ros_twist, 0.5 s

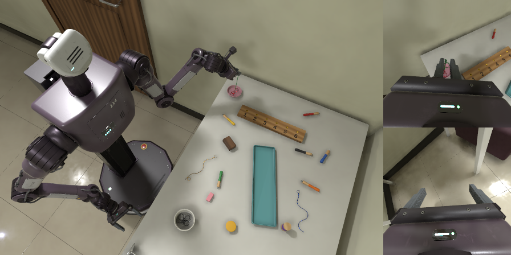R 255 -260 534, 68 -1 -73, -32 -90 -29, 110. L 371 586 978, 34 63 -69, 88 -48 0, 14. Base. Camera 652 -212 1954, -27 38 -89, 84 55 -2

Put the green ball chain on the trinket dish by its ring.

right_twist: {linear: {x: 0.000, y: 0.000, z: 0.000}, angular: {x: 0.00, y: 0.00, z: 0.00}}
right_gripper: {position: 0.110}
left_twist: {linear: {x: 0.004, y: 0.009, z: -0.158}, angular: {x: -0.04, y: 0.02, z: 0.00}}
left_gripper: {position: 0.013}
cmd_vel: {linear: {x: 0.000, y: 0.000}, angular: {z: 0.000}}
